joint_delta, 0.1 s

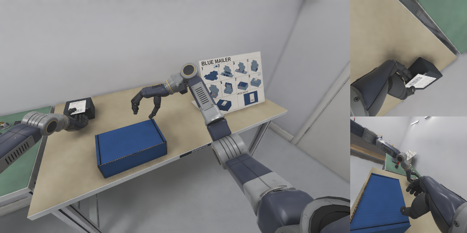R joints 9 70 -22 50 82 -92 -47, 601 -18 1007, -11 43 -89, 24 88 40, 45, tips 15 17 125, 21 77 126, 4 77 126, -12 77 122, -27 79 109. L joints 42 82 -89 62 64 -37 -157, 772 293 938, 99 -12 -1, 1 0 100, 24, tips 15 -27 124, 21 -65 126, 4 -66 125, -13 -65 122, -28 -67 109. Torso joints 490. Base. Camera 119 -21 1363, 75 -20 -63, -26 -97 0

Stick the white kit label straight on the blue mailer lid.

R500500500501500500501499t500500500i500500500m500500500r500500500l499500500 L488501504477513503483492t500496500i500504500m500505500r500503500l500503500 B500500500
